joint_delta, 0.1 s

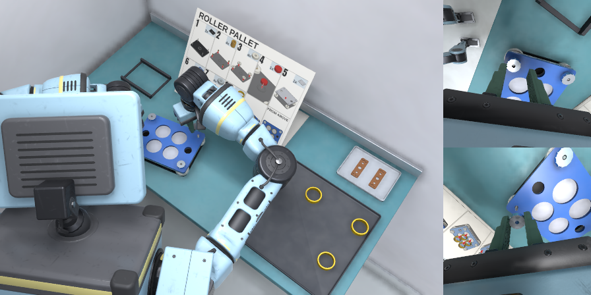R joints 122 32 -80 89 91 -100 -160, 562 -169 95, 1 0 -100, -60 80 0, 24. L joints 139 13 -105 91 107 -79 150, 506 17 74, 1 0 -100, 97 -23 1, 35. Torso joints 354. Base. Camera -142 -366 1231, 49 9 -87, 14 -99 -2

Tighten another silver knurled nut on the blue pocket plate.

R492500498497496503497476 L492505507508490497437500
